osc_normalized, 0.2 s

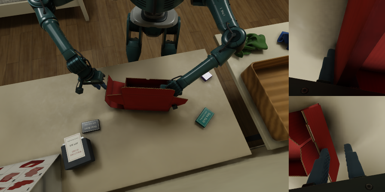R 477 -239 110, 0 28 -96, -1 -96 -28, 26. L 430 116 22, -35 -1 -94, 2 -100 0, 9. Base. Camera 832 0 896, -38 -2 -92, -8 100 1

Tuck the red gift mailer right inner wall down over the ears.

[-0.005, 0.289, 0.124, -0.085, -0.019, 0.047, 0.01, 0.000, 0.000, 0.000, 0.000, 0.000, 0.000, 0.88, 0.000, 0.000, 0.000]
